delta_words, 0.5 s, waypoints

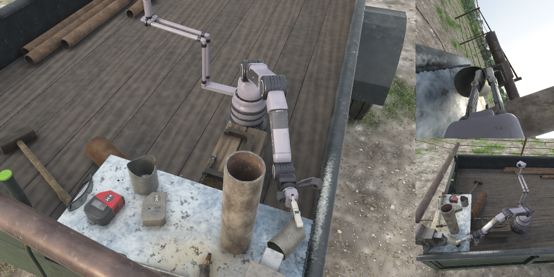R 245 793 464, 3 -12 -99, -9 -99 11, 7. Camera 1735, 0 71 70, 100 0 0

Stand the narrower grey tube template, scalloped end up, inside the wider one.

R left 74 up 54 away 104 tipaway 22 cw 7 tipright 20 close 7
